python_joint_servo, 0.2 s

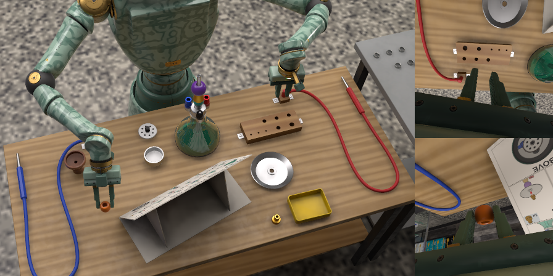R joints 67 51 -67 88 60 -73 -106, 649 -361 150, 60 -14 -79, 21 98 -1, 33. L joints 81 60 -64 111 131 -128 -95, 462 304 252, 0 0 -100, -18 -98 0, 22. Torso joints 288. Base. Camera 1466 -329 1719, -51 19 -84, 30 95 3
right.servo_j([1.177, 0.890, -1.170, 1.534, 1.054, -1.271, -1.850])
right.gripper.move(0.033)
left.servo_j([1.416, 1.039, -1.123, 1.941, 2.280, -2.239, -1.664])
left.gripper.move(0.022)
torso.move(0.288)
base.move(0.000, 0.000, 0.000)

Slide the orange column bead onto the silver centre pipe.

right.servo_j([1.177, 0.888, -1.170, 1.529, 1.055, -1.268, -1.854])
right.gripper.move(0.028)
left.servo_j([1.416, 1.036, -1.124, 1.939, 2.280, -2.240, -1.663])
base.move(-0.027, 0.033, 0.002)
